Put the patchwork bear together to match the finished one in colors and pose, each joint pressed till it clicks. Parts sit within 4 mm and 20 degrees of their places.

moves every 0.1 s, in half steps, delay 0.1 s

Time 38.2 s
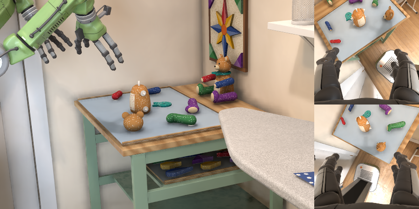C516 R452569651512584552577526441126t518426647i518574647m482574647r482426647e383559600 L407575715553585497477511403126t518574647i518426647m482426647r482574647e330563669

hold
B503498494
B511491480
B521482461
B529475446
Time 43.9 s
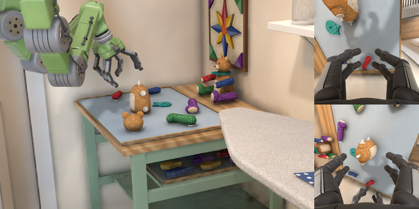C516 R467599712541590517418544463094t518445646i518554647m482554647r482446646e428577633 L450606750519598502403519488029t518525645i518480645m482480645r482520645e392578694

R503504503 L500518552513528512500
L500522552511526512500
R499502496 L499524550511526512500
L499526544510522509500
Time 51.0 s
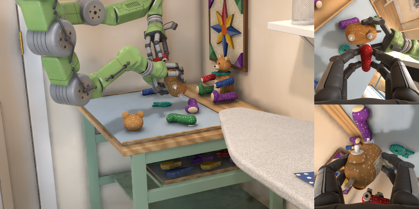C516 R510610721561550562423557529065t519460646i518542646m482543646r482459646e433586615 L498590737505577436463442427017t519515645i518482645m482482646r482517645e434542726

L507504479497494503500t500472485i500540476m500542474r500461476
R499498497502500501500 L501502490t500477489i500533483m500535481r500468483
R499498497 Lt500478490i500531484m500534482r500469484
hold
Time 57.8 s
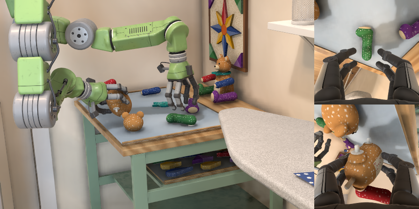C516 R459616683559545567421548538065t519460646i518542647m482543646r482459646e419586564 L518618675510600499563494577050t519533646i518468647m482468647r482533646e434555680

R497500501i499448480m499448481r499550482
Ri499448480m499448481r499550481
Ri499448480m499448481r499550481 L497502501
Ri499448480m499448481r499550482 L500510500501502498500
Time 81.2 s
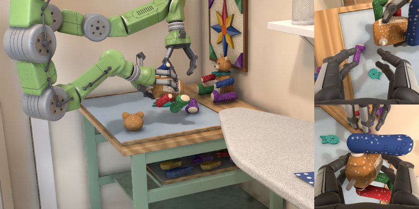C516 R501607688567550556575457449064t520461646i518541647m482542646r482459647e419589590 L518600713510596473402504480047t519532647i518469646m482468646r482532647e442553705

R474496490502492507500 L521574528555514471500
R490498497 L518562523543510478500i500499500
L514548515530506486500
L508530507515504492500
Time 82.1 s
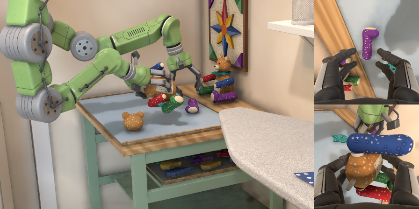C516 R496606687561552560579461453064t520461646i518541647m482542646r482459647e416588586 L524617720528596508404528496048t519532647i518468646m482468646r482532647e432568696

L504524501503500499500
L508542502
L511550504t500497500i500502500m500503500r500497500
L511548504t500495500i500504500m500505500r500495500
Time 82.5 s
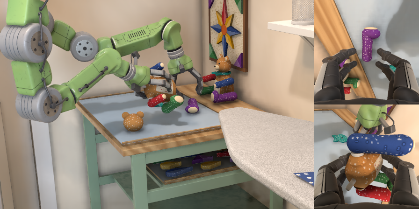C516 R496606687561552560579461453064t520461646i518541647m482542646r482459647e416588586 L525622721528595509404529496048t519532647i518468646m482468646r482532647e432569696

L510534503t500495500
L504520501t500494500i500504500m500505500r500495500
Lt500495500i500504500m500505500r500495500
Lt500494500i500504500m500505500r500495500
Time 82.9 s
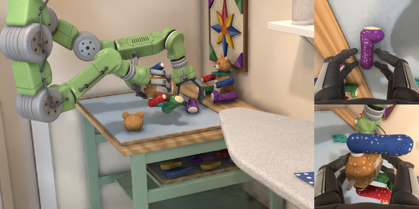C516 R496606687561552560579461453064t520461646i518541647m482542646r482459647e416588586 L527630721528596509404529496039t519526647i518471646m482473646r482527647e434568696

Lt500494500i500504500m500505500r500495500
L498500499t500494500i500504501m500505500r500495500
Lt500499500i500500501m500501500r500499500
Lt500487495i500519494m500520493r500482493
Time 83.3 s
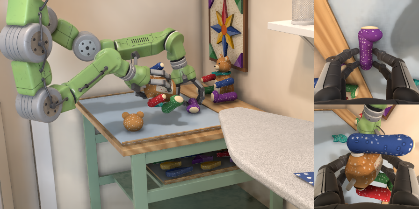C516 R496606687561552560579461453064t520461646i518541647m482542646r482459647e416588586 L527630722529595509404529496030t519521647i518475647m482476647r482523647e434568696

Lt500475487i500536482m500537481r500465482
Lt499466480i500547471m500547470r500455471
Li500545473m500546471r500457473
Lt500468482r500458475
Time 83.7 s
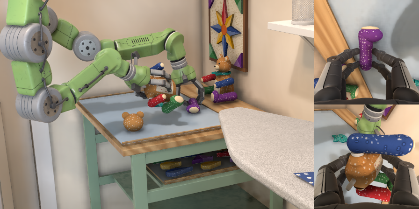C516 R496606687561552560579461453064t520461646i518541647m482542646r482459647e416588586 L527630722528595509404529496026t519519646i518477646m482478646r482519645e434568696

Lm500545472r500459475
L498496499
L498490499
L496480499
L491462495494496500500
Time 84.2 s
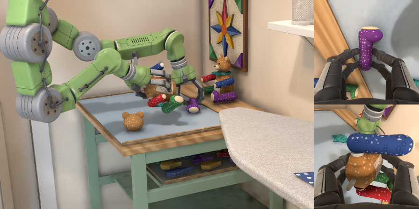C516 R496606687561552560579461453064t520461646i518541647m482542646r482459647e416588586 L527630722528595509404529496026t519518646i518477646m482478646r482518645e434568696

L484442491487492500500
L473422485476484503500
L461408477465478506500
L450396472454472506500
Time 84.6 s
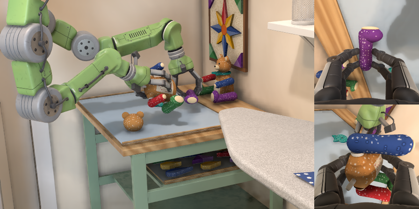C516 R496606687561552560579461453064t520461646i518541647m482542646r482459647e416588586 L524619720528596502405528488026t519518646i518477646m482478646r482518645e433568697

Re501502503 L443394469446470510500e488474525
L441394467443468513500
L444400463444470518500
L451420463453474517500
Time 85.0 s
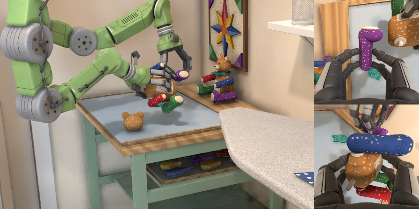C516 R496606687561552560579461453064t520461646i518541647m482542646r482459647e416588586 L513598713525593475409514461026t519518646i518477646m482478646r482518645e430564702

L462442463464480516500i500545473m500545473r500460476
L472474468475488511500
L483494474485494508500
L493504483
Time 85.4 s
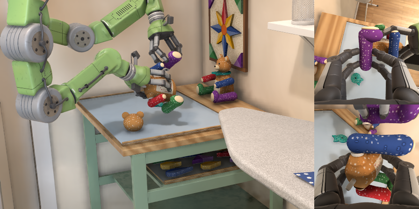C516 R496606687561552560579461453064t520461646i518541647m482542646r482459647e416588586 L505586705522586454415493447026t519518646i518477646m482478646r482518645e427562704

L497502491
hold
hold
hold
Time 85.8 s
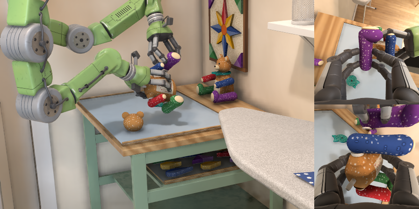C516 R496606687561552560579461453064t520461646i518541647m482542646r482459647e416588586 L505587703521585452416490447026t519518646i518477646m482478646r482518645e427563703

L498500493501496496500
L495504488505494491500
L491510481508492488500
L491514476508492488500
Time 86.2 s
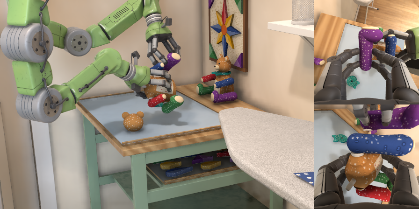C516 R496606687561552560579461453064t520461646i518541647m482542646r482459647e416588586 L504588702525585455417495444026t519518646i518477646m482478646r482518645e425565702

L493516477505494491500
R498496499 L496518480
R499492504 L499518485
R498490506 L500518487
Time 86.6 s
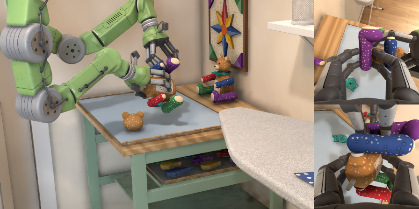C516 R496606687561552560579461453064t520461646i518541647m482542646r482459647e416588586 L504591698531585458419501441026t519518646i518477646m482478646r482518645e420570698

R499484510 L498516487
R498474514 L497518482i500545472r500461477
R498466518 L496522480498500499500
R499462523 L495526475i500545474r500460475
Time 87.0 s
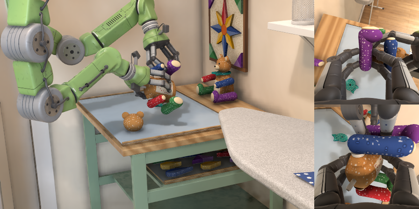C516 R496607687561554558579462452064t519462645i518541647m482542646r482459647e417588587 L504592697531586459419501441026t518518646i518476646m482477646r482517644e419571697

R500458525 L495528475
hold
R500464519 L495520482
R500472513t499532491i500449481m500449482 L495512488
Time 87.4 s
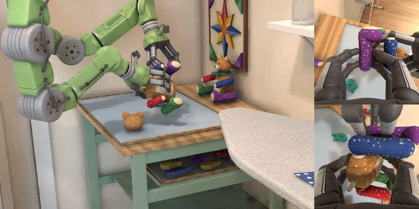C516 R496607687561555557579462452063t519462645i518541646m482543646r482459647e417588587 L504593697531586459419501441026t518518645i518476646m482477646r482516644e419571697

R501484504 L495504494
R501494498 L496496501
R499498496501496496500 L495496503
R499500496 L497496501
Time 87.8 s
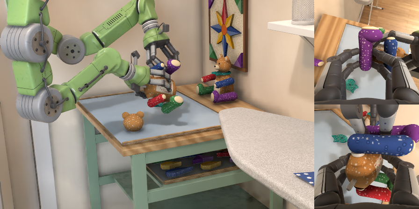C516 R496606687562552559579461452064t519461645i518541647m482542646r482459647e417588586 L504592697531585458419500441026t518518646i518477646m482478646r482517645e420571698

L497496501
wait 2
Lt500483493i500525490m500526490r500477490
L498498499t499500500i500501500m500501500r500499500
Lt500501500i500499500m500499500r500501500
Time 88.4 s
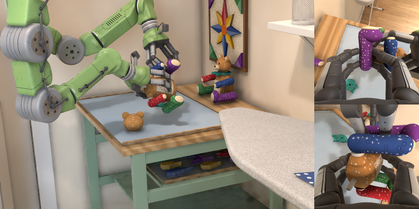C516 R496606687561552560579460453064t519461645i518541647m482542646r482459647e416588586 L504592698532585458419501441026t518518646i518477646m482478646r482518645e419571698

Lt500501500i500498500m500499500
L497496501t500501499m500499500r500501499
L495492503t500501499i500498500m500498500r500502499
L491482508t500508500i500494500m500493500r500508500
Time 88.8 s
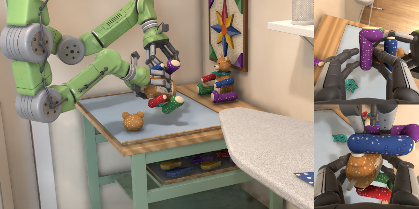C516 R496606686561552560579460453064t519461645i518541647m482542646r482459647e416588586 L504592698531585458419500441032t518522646i518474646m482475646r482521646e419571698

L486470517503502499500t500505500i500497500m500496500r500506500
R496498501501502503500 L482466530510510495500t500509501i500493500m500492500r500510501
R495498503504506508500 L479470546518520489500t500511500i500489500m500489500r500512501
R490498512511516518500 L476484562529536482500t500516500i500484500m500485500r500516501
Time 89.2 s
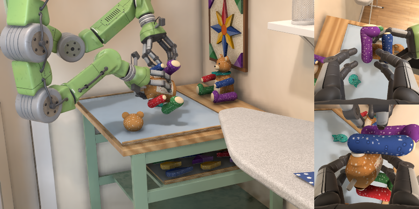C516 R496607687561552559579462452064t519461645i518541647m482542646r482459647e416588586 L501586703532586460417505445045t518530646i518469646m482469646r482529646e419569699

R485500520519528533500 L476500574539548477500t500518500i500482500m500482500r500518500
R479502533526544550500 L477514585550560476500t500518500i500481500m500481500r500519500
R477502541533558563500 L478524590556566476500t500517500i500482500m500482500r500519500
R472502548539568569500 L480526590557570478500i500489500m500489500
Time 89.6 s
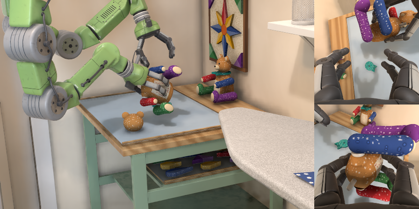C516 R493608691559561553571492430064t519461645i518541647m482542646r482459647e420588591 L497587719534590474406531483088t518552646i518447647m482448647r482550647e416567702

R470504547539576569500 L480526590558570483500
R468502549538580566500 L480524590559570487500
R468502549534584563500 L478526590559570492500
R470504547531588560500e517490552 L478526590560570496500e482502503
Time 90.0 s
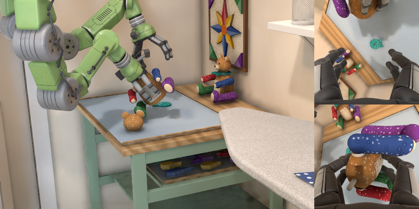C516 R487609701552575541518537409064t519461645i518541647m482542646r482459647e426587606 L493593739537593494417536542104t518560646i518440647m482440647r482560647e413568703

R472504548530590558500e527476586 L480526590561570500500
R472504548525592554500 L480526588561570505500
R473504546522592549500 L480524588563568507500
R476514536517580539500 L480524588561566513500
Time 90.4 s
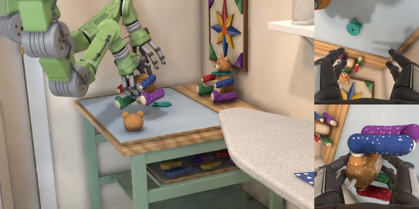C516 R481611711541587527446547430064t519461645i518541647m482542646r482459647e431582623 L489598758538591514450507586104t518560646i518440647m482440647r482560647e409569704

R481520527512562529500 L480524584558564516500
R486524517507540517500 L484520570550554516500
R492522506505522510500 L487516555540542513500
R496514501 L492508533529528509500
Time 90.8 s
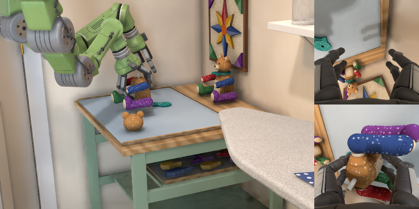C516 R477617716534592518416538462064t519461645i518541647m482542646r482459647e434577633 L485603775538587531491470595104t518560646i518440647m482440647r482560647e407571705

R499504497 L495504517517516505500
hold
hold
hold
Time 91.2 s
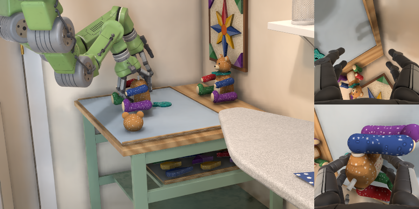C516 R477618717533593519415537464064t519461645i518541647m482542646r482459647e434577633 L484605779539585536502460592104t518560646i518440647m482440647r482560647e406572705

hold
hold
R499496496
L501498496
R501496496
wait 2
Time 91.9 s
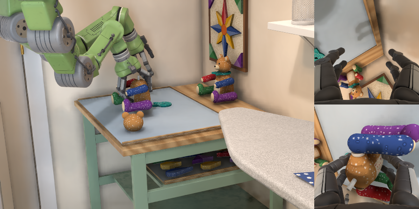C516 R477618716533593519415537463064t519461645i518541647m482542646r482459647e434577633 L485605779539585536502460592104t518560646i518440647m482440647r482560647e406572705

hold
Lt500501501i500499500m500499500r500501500
Lt500505501i500496500m500495500r500504500
Lt500509500i500491500m500491500r500509500
Lt500510500i500488500m500488500r500512500
Lt500509500m500491500r500510500
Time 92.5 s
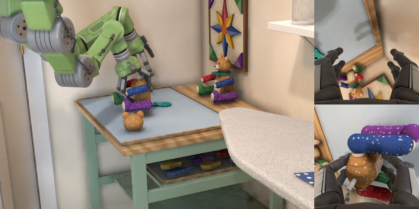C516 R477618716533593519415537463064t519461645i518541647m482542646r482459647e434577633 L485605779539585536502460592118t518567647i518433647m482433647r482567647e406572705

Li500495500r500505500
hold
hold
hold
R499504497
